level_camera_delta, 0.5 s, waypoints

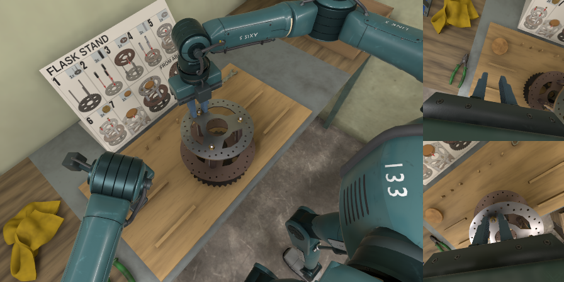R -50 531 425, 0 100 1, 86 0 50, 21. L -196 519 192, -29 93 21, 61 1 79, 26. Base. Camera 724, -3 85 53, 100 3 0

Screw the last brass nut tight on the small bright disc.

R500500499500371499500 L500500500 B500500500
